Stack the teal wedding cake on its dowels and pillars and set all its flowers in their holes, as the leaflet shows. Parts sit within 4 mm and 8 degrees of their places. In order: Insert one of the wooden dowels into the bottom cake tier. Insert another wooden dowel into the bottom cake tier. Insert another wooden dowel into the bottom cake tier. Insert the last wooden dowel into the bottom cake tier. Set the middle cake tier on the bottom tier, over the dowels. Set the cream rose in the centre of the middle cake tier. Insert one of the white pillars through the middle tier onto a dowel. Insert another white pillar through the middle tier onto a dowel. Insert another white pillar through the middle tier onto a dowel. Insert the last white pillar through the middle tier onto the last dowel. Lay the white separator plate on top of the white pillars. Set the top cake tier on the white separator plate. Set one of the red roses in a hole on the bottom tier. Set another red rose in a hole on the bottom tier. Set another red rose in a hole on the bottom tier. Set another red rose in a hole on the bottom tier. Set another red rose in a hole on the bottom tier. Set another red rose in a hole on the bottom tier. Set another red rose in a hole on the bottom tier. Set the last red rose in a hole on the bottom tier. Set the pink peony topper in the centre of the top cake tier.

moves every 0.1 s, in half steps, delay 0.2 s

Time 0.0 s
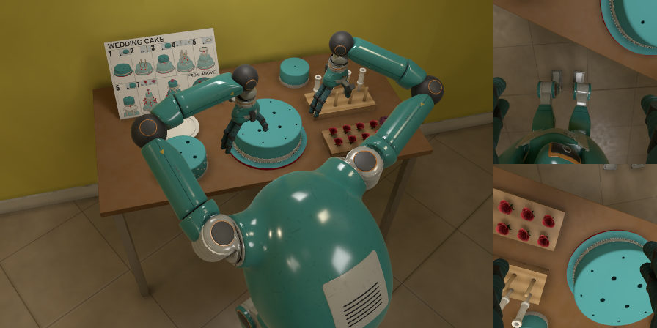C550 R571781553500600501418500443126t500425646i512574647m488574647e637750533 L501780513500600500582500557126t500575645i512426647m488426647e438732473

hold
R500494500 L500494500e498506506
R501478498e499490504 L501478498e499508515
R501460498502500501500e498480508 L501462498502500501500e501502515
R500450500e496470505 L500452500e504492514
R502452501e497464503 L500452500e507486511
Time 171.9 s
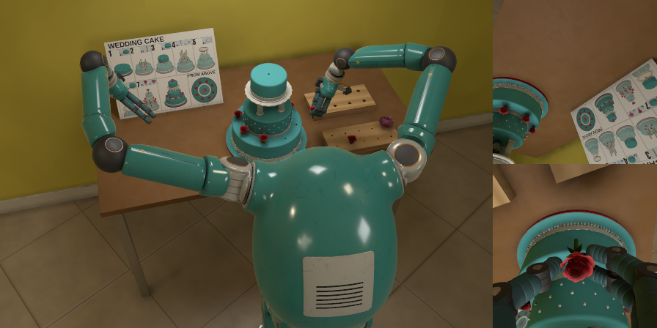C550 R560808573471596500500500400022t500480645i512519647m488519646e639727539 L408773541521594526421500562126t500602626i512399629m488398628e417733455

R480504498499498502500
R488502498
hold
R500500500502500501500
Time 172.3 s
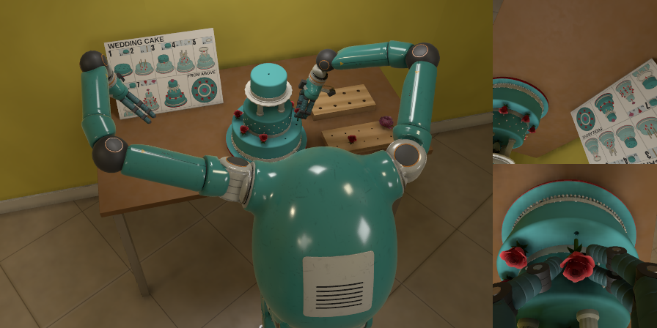C550 R549808572471596499502500400022t500480645i512519647m488519646e630727542 L408773541521594527421500562126t500602626i512399629m488398628e417733455

hold
hold
R502512501
R503524499501500498500
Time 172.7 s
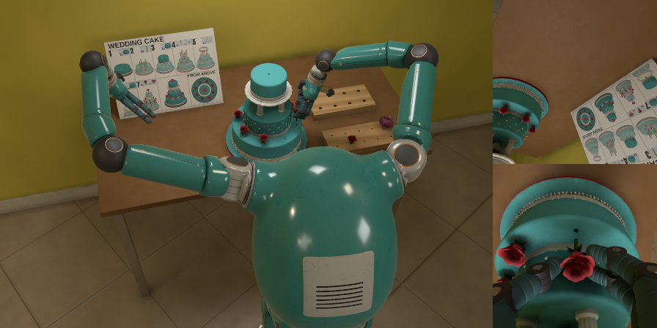C550 R548808572471596499503500400022t500480645i512519647m488519646e629727542 L408773541521594527421500562126t500602626i512399629m488398628e417733455

R503534499
R500536500
R500534500
R500526500
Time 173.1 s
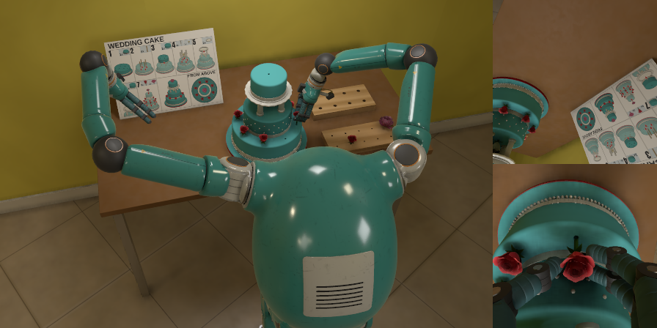C550 R548813571471596500503500400022t500480645i512519647m488519646e629729543 L408773541521594527421500562126t500602626i512399629m488398628e417733455

R502514501
hold
hold
hold
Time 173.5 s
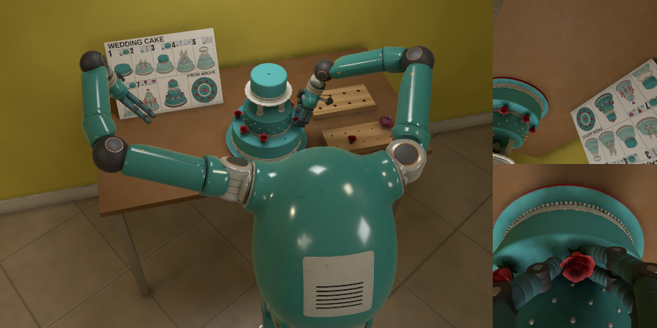C550 R548818571471596500503500400022t500480645i512519647m488519646e628732544 L408773541521594527421500562126t500602626i512399629m488398628e417733455

hold
Rt500504499i500496499m500496499
Rt500499500i500499500m500499500
R500498500t500498500i500502500m500502500
R502496501t500497500i500503500m500503500
R504490501t500497500i500504500m500504500
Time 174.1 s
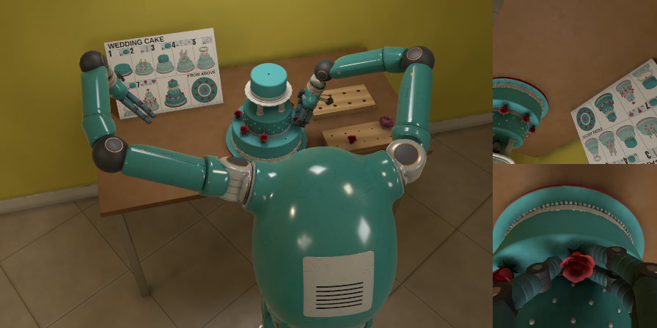C550 R548818571471596500503500400023t500479645i512519647m488520646e628732544 L408773541521594527421500562126t500602626i512399629m488398628e417733455

R508482501t500497500i500504500m500504500
R520478498500502500500i500504500
R535478495500506500500
R561484493500510500500t500499500
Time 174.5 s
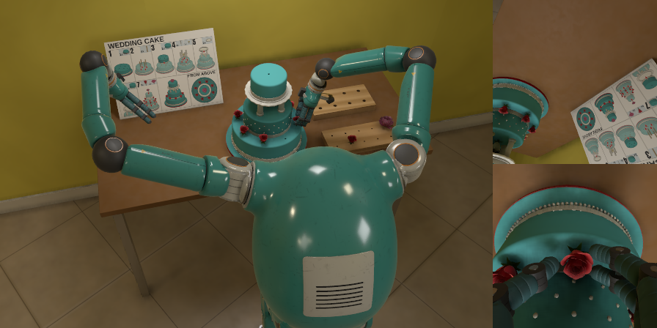C550 R549816572471596500503500400031t500475645i512523647m488523647e629731544 L408773541521594527421500562126t500602626i512399629m488398628e417733455

R585490490500514500500e571480462
R604506485500518500500
R609522483500520500500
R607538482498518499500
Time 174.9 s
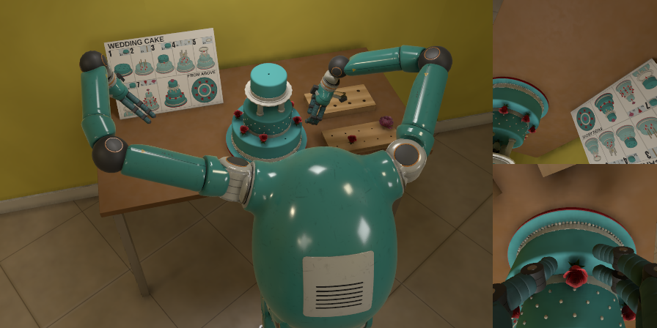C550 R562813570471596502495501400034t500474645i512525647m488525647e641727538 L408773541521594527421500562126t500602626i512399629m488398628e417733455

R604546483498518499500
R595544485500518500500
R583536485501516498500
R559526487501510498500
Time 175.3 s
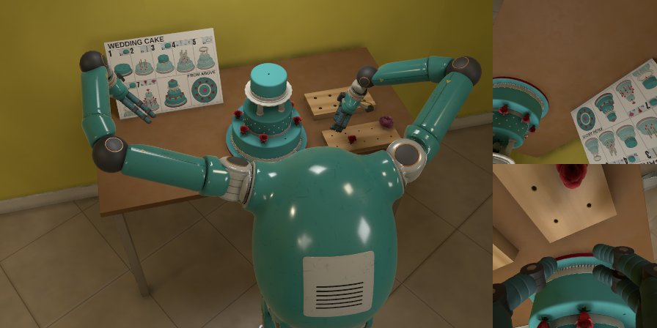C550 R585819566471596506481500402034t500474645i512525647m488525647e659730528 L408773541521594527421500562126t500602626i512399629m488398628e417733455

R533516494500506500500
R517508499
hold
hold
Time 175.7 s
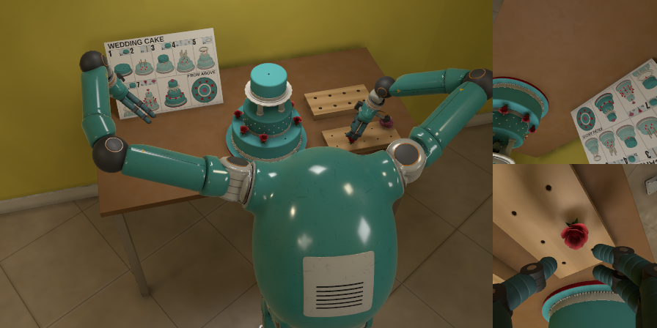C550 R598825564471595508473500404034t500474645i512525647m488525647e668734520 L408773541521594527421500562126t500602626i512399629m488398628e417733455

hold
R502518501
R504538499t500504500i500495500m500496500
R503546499t500505500i500494500m500495500
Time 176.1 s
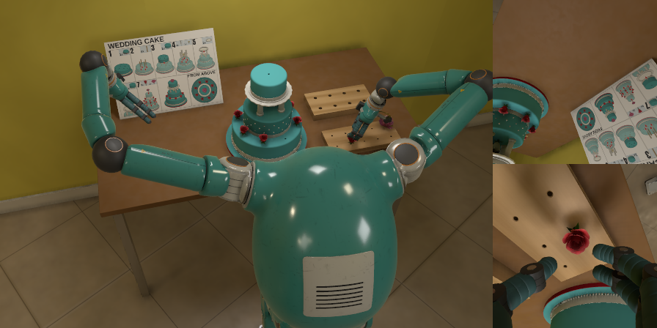C550 R599826564472595508473500404034t500474645i512525647m488525647e668734520 L408773541521594527421500562126t500602626i512399629m488398628e417733455

R502540501m500495500
R500524500t500505500i500494500m500495500
Rt500499500i500494500m500499500
Ri500494500
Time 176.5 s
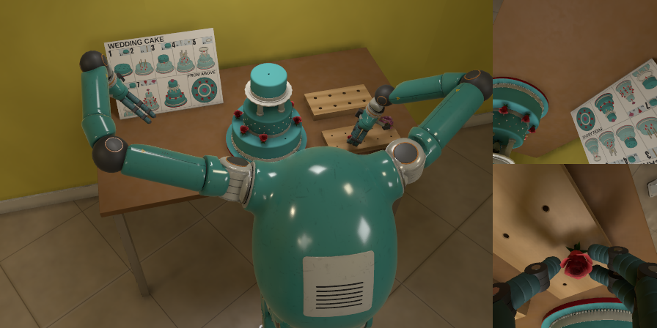C550 R599835564472596508473500404026t500478645i512520647m488521647e667737523 L408773541521594527421500562126t500602626i512399629m488398628e417733455

Rt500503499i500498499m500497499
Rt500508497i500498498m500495498
Rt500508498m500496499
R499498502t500507498i500497499m500495499
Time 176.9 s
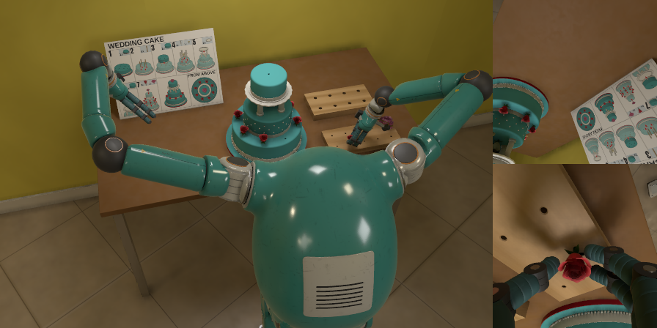C550 R599835564472596508473500404025t500477645i512517647m488520647e667737523 L408773541521594527421500562126t500602626i512399629m488398628e417733455

R500486500i500496499
R500472500m500494498
R494466498498502499500
R482464496498504499500
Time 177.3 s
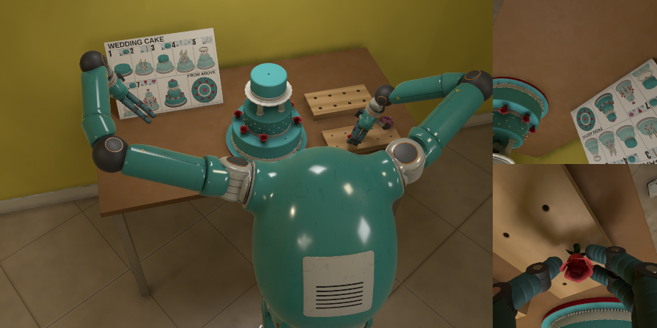C550 R599833564472596508473500404023t500479645i512518647m488521647e667737523 L408773541521594527421500562126t500602626i512399629m488398628e417733455

R456456492500510500500m500494498e483474507
R431446486500516500500t500506498e467466519
R409442481499520502500e453460527
R396442477499522504500t500507498i500495498e439456533
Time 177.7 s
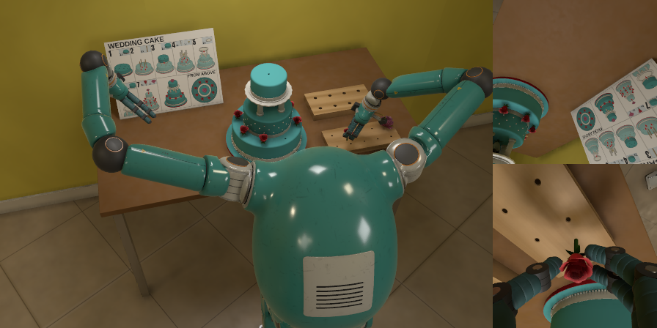C550 R593824563472596510467500406023t500479645i512518647m488521647e666733522 L408773541521594527421500562126t500602626i512399629m488398628e417733455

R388448476501522504500m500493498e424456539
R383458477501522504500e409458542
R377468477499524504500e390458542
R378476480496526501500i500496499
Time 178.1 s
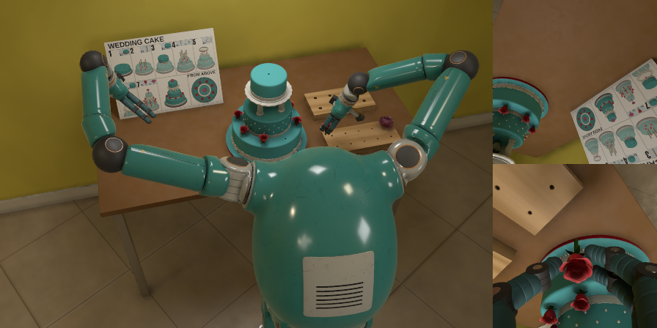C550 R571812558473595515452501412023t500479645i512517646m488520647e653724529 L408773541521594527421500562126t500602626i512399629m488398628e417733455

R386486482496526499500t500508498
R400494484496524499500i500495499m500492498
R432502489496516499500
R462504494498510499500
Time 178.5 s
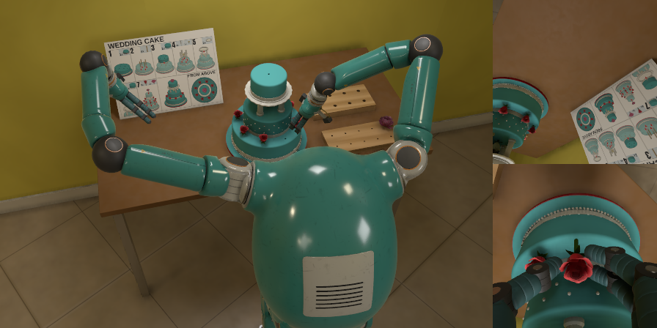C550 R546808554477595519436500423022t500480645i512517646m488520647e628717537 L408773541521594526421500562126t500602626i512399629m488398628e417733455

R482506496
R490502499
R494502500
R498500499500502500500
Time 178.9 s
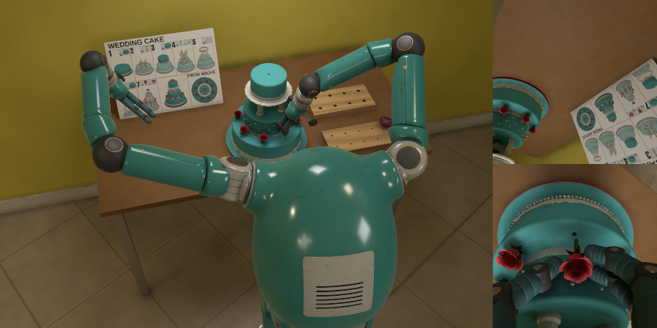C550 R538809553479596520431500427022t500479645i512517647m488520647e616716539 L408773541521594527421500562126t500602626i512399629m488398628e417733455

hold
R502500501
hold
hold
hold
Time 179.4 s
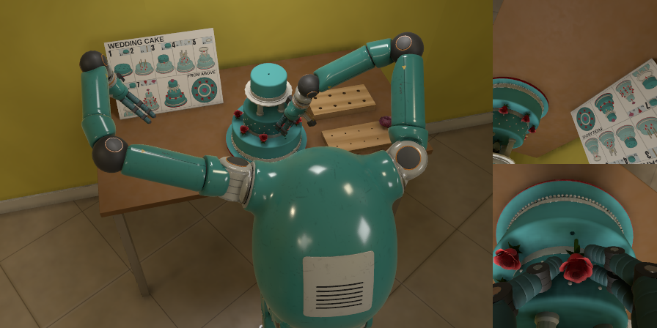C550 R538809553480596520431500428022t500479645i512517647m488520647e615716539 L408773541521594527421500562126t500602626i512399629m488398628e417733455

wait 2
R501510503503500499500e492498499
R503522505505500497500e483500501
R503530503
R502534501
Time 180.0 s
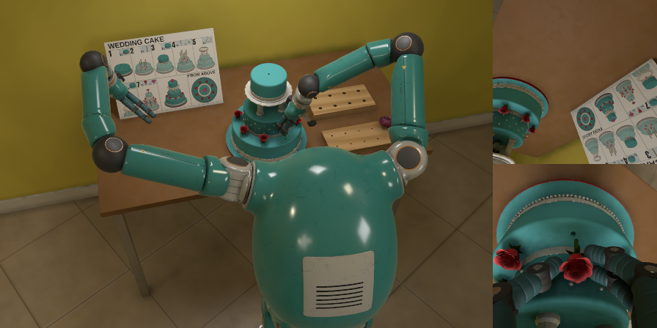C550 R538810553480596521431501428022t500479645i512517647m488520647e614716539 L408773541521594527421500562126t500602626i512399629m488398628e417733455

R502532501
R500524500
R500514500
hold
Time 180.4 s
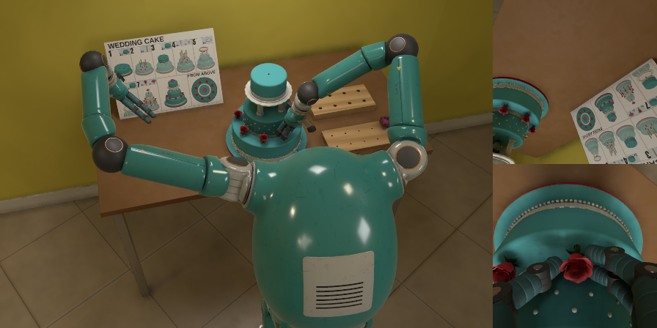C550 R538817554480596522431502428022t500480645i512517646m488520647e612719541 L408773541521594527421500562126t500602626i512399629m488398628e417733455

hold
Rt500506498i500496499m500494498
R500500500t500502499i500499499m500498499
Rt500499500i500501500m500501500
R502496501
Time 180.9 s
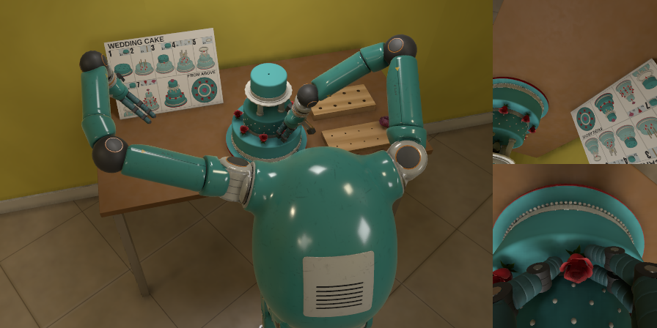C550 R538818554480596522431502428022t500480645i512517647m488520647e611720542 L408773541521594527421500562126t500602626i512399629m488398628e417733455

R505486497t500498500i500502500m500502500
R510474495t500497500i500503500m500503500
R533460496502496501500t500492500i500510500m500508500
R563450501502490501500t500484500i500517500m500515500e579470471
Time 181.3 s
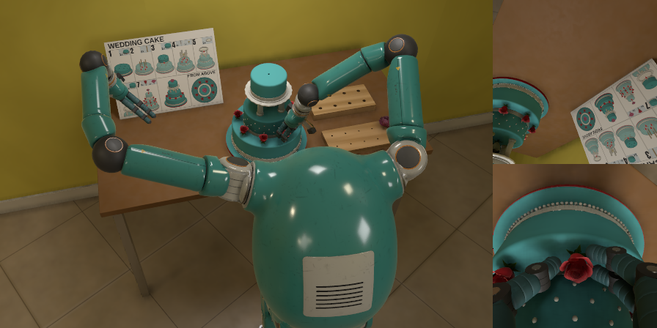C550 R539817554480596522431502428026t500478645i512519647m488522647e612719541 L408773541521594527421500562126t500602626i512399629m488398628e417733455

R593464518503484503500i500516500m500514500e614488467
R612484530503478503500m500509500e633514465
R622504539503476503500e637534460
R622514544503476503500e624542454
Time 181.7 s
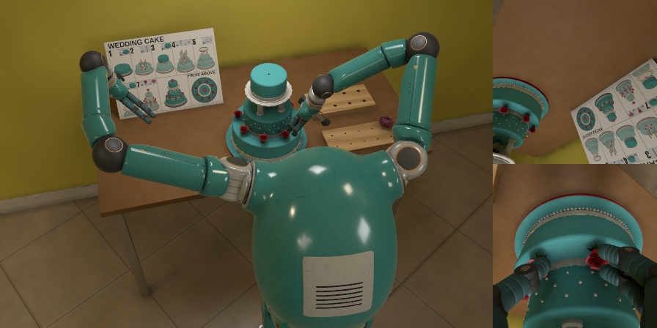C550 R551808554478595522436503423052t500465646i512533647m488534647e628715536 L408773541521594527421500562126t500602626i512399629m488398628e417733455

R620520545501478503500e610548452
R619524547502478501500i500501500e594548450
R619528549504478501500e577546451
R617530548503480503500e563544455
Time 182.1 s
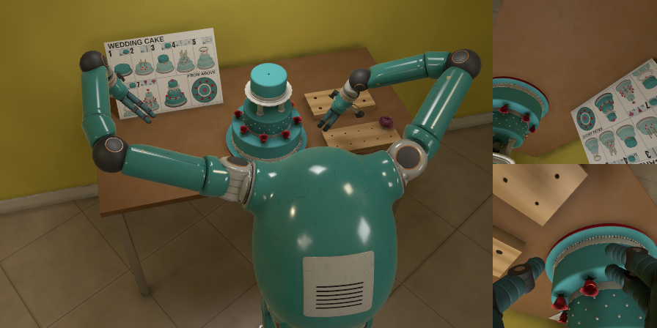C550 R577810563471594518450501413059t500461645i512537647m488538647e656724526 L408773541521594527421500562126t500602626i512399629m488398628e417733455

R617530548503480505500e551540460
R617530548504480506500e540538467
R619530547504480508500e529532476
R617528546504480508500
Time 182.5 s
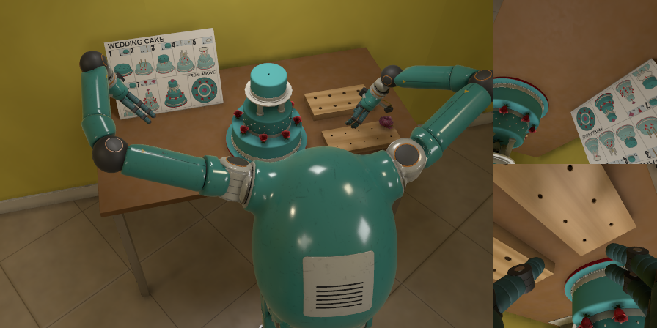C550 R601817573465593513464500407060t500461645i512538647m488538647e671733516 L408773541521594527421500562126t500602626i512399629m488398628e417733455

R608524543504482508500
R595522537504484506500
R569516529503486503500
R541512517501490503500
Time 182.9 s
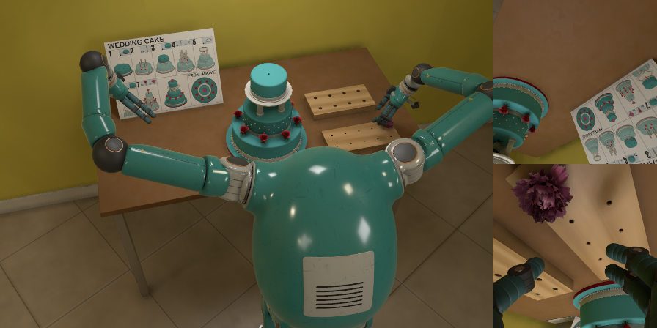C550 R625822583456589509478499402060t500461645i512538647m488538647e675740513 L408773541521594527421500562126t500602626i512399629m488398628e417733455

R517506507
R506502502
hold
hold
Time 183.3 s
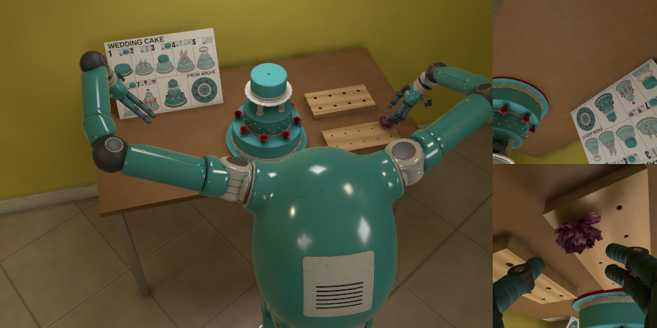C550 R635825587453588507485500401060t500461645i512538647m488538647e675743515 L408773541521594527421500562126t500602626i512399629m488398628e417733455

R494518500
R490536499t500504500i500496500m500496500
R492544499t500505500i500495500m500495500
R498540499t500505500i500495500m500495500
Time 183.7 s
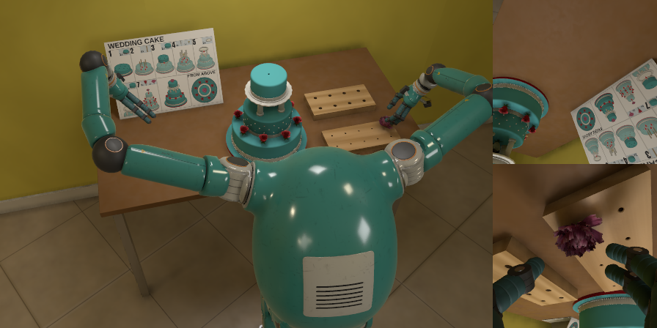C550 R635827587453588507485500401060t500461645i512538647m488538647e675744516 L408773541521594527421500562126t500602626i512399629m488398628e417733455

R500526500t500505500i500495500m500495500
R500508500501500498500t500505500i500495500m500494500
R500500500t500505500i500495500m500494500
Rt500501500i500499500m500499500
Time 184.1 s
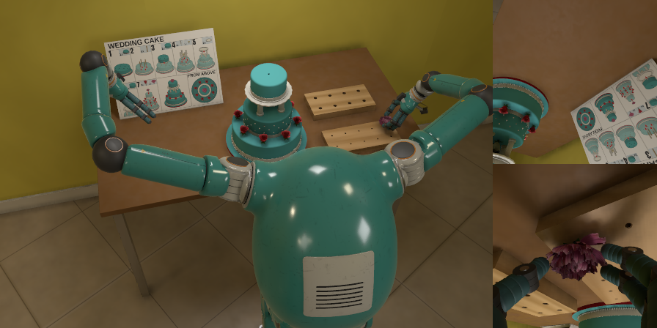C550 R634834587453588507485500401049t500467646i512532647m488532647e674747518 L408773541521594527421500562126t500602626i512399629m488398628e417733455

Rt500505499i500497499m500497499
Rt500508498i500495499m500494498
Rt500510497i500493498m500493498
Rt500510498i500493499m500492499
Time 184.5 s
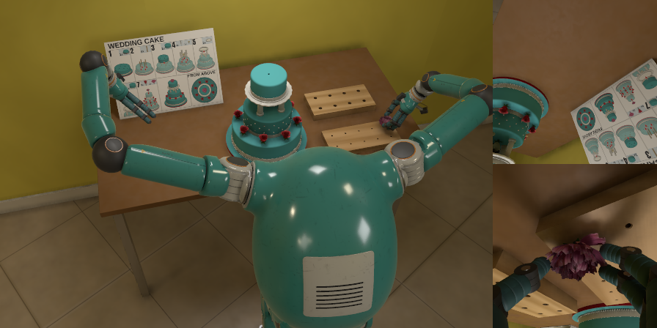C550 R634834587454588507485500401047t500468646i512532647m488531647e674747518 L408773541521594527421500562126t500602626i512399629m488398628e417733455

R500496500
R500486500i500493499
R497472501m500492498
R487452500
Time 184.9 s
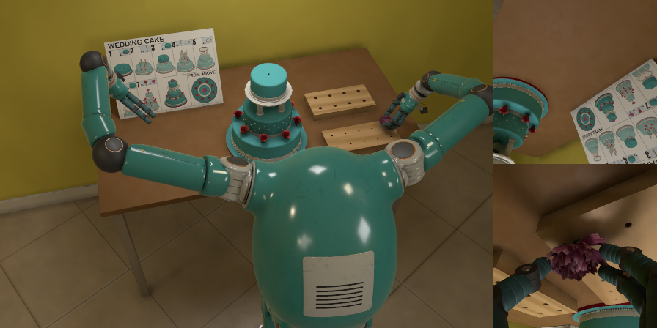C550 R634834587454588507485500401045t500469645i512531647m488531647e674747518 L408773541521594527421500562126t500602626i512399629m488398628e417733455

R473436498500498500500
R447426495498496499500e493466496
R422422494498492499500
R408420493499492497500
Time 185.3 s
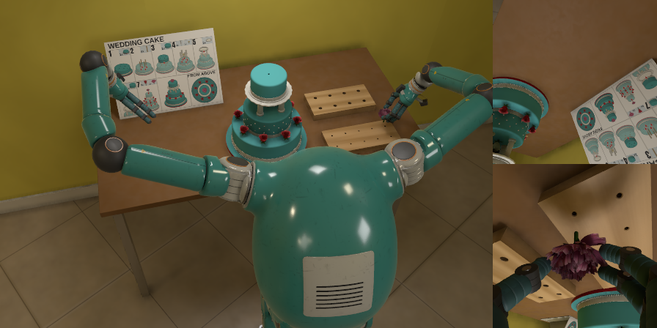C550 R630823587454589507486500401045t500469645i512531647m488531647e674743516 L408773541521594527421500562126t500602626i512399629m488398628e417733455

R404422492498492499500
R402424491500490500500
R401426493500490500500
R401426493499490502500e462466528
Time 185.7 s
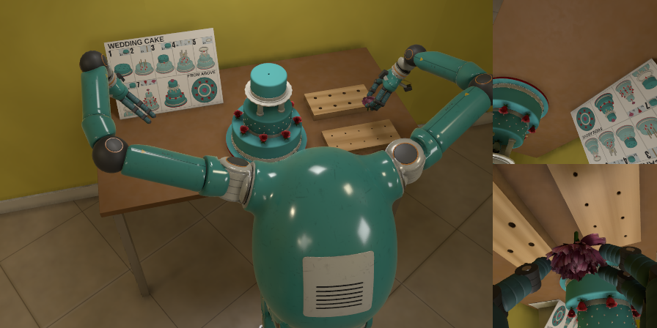C550 R611805585455589504492500400045t500469645i512531647m488531647e671736517 L408773541521594527421500562126t500602626i512399629m488398628e417734455

R402426491499490504500e458462526
R403426489499490504500
R404426492500490506500
R404424492500490506500
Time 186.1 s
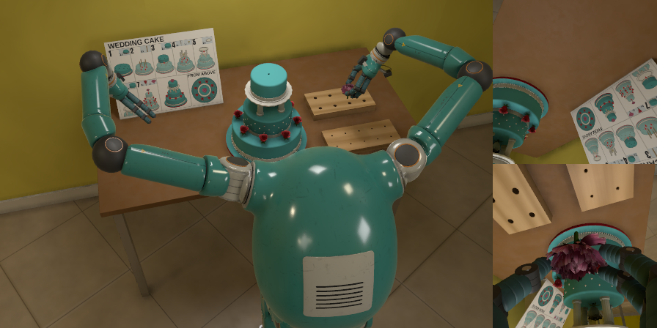C550 R590789583455589500499500400045t500469645i512531647m488531647e663729523 L408773541521594527421500562126t500602626i512399629m488398628e417733455

R405422494499490504500
R405420494499490504500
R407420495501490503500e427464525
R405424494499490502500e418460520
